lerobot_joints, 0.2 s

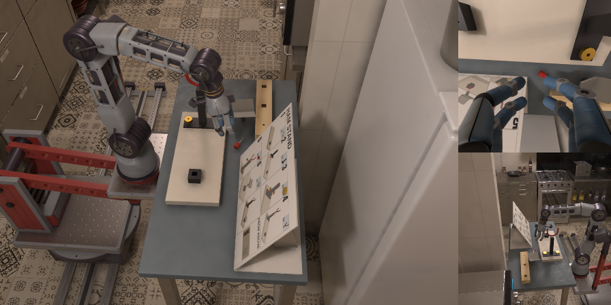R joints 13 -12 111 2 68 -109, 687 -79 125, 22 -2 -98, -8 100 -4, 27, tips 18 -21 147, 18 22 146, -18 22 146, -18 -21 146. Torso joints 138. Base. Camera 784 -1029 1121, -6 64 -76, 100 7 -2
{"j1.pos": 13.1, "j2.pos": -12.3, "j3.pos": 111.4, "j4.pos": 2.0, "j5.pos": 68.2, "j6.pos": -108.6, "grip.pos": 21, "thumb_x.pos": 18.1, "thumb_y.pos": -21.2, "thumb_z.pos": 147.0, "index_x.pos": 18.4, "index_y.pos": 21.8, "index_z.pos": 146.4, "middle_x.pos": -18.4, "middle_y.pos": 21.6, "middle_z.pos": 146.1, "ring_x.pos": -18.4, "ring_y.pos": -20.9, "ring_z.pos": 146.2, "t1.pos": 137.6, "forward.pos": 0.0, "left.pos": 0.0, "turn_left.pos": 0.0}

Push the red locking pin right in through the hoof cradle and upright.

{"j1.pos": 12.4, "j2.pos": -9.1, "j3.pos": 111.9, "j4.pos": 4.0, "j5.pos": 66.9, "j6.pos": -125.6, "grip.pos": 21, "thumb_x.pos": 18.1, "thumb_y.pos": -21.7, "thumb_z.pos": 146.6, "index_x.pos": 18.4, "index_y.pos": 22.2, "index_z.pos": 146.7, "middle_x.pos": -18.4, "middle_y.pos": 21.2, "middle_z.pos": 146.1, "ring_x.pos": -18.4, "ring_y.pos": -20.2, "ring_z.pos": 146.2, "t1.pos": 137.6, "forward.pos": -0.1, "left.pos": 0.1, "turn_left.pos": 0.0}
